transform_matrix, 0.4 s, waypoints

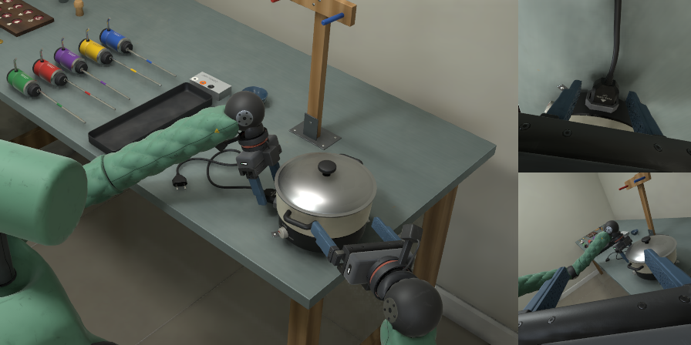R 594 -179 334, 36 93 -7, 90 -37 -21, 110. L 813 215 48, 9 -34 -93, 97 25 0, 66. Camera -268 -816 1290, 56 55 -62, 72 -69 3
right matrix: 0.223 0.905 0.362 0.594 -0.012 -0.369 0.929 -0.179 0.975 -0.212 -0.072 0.334; gripper: 0.110
left matrix: -0.233 0.969 0.087 0.813 0.905 0.249 -0.345 0.215 -0.355 -0.002 -0.935 0.048; gripper: 0.066

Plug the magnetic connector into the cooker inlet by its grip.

right matrix: 0.223 0.905 0.362 0.594 -0.012 -0.369 0.929 -0.179 0.975 -0.211 -0.071 0.334
left matrix: -0.235 0.968 0.088 0.804 0.905 0.251 -0.343 0.252 -0.354 -0.001 -0.935 0.108
